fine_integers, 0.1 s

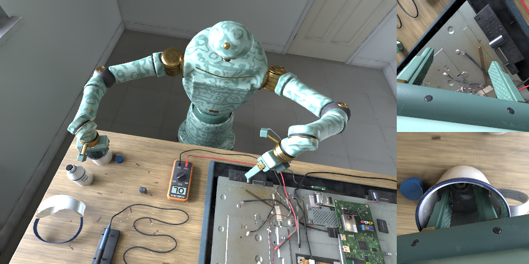R 579 -482 23, 9 2 -100, 30 -96 1, 33. L 615 157 206, 20 -32 -93, -55 75 -38, 85. Camera 894 -74 878, -51 0 -86, -13 99 8
57852,-48243,2264,-30966,-4686,-1412,3324,61517,15678,20629,-9228,28490,-5683,8467

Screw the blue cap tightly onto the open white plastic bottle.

57916,-48356,5187,-30973,-4692,-1437,4324,60991,11348,21418,-10685,28568,-7197,8842
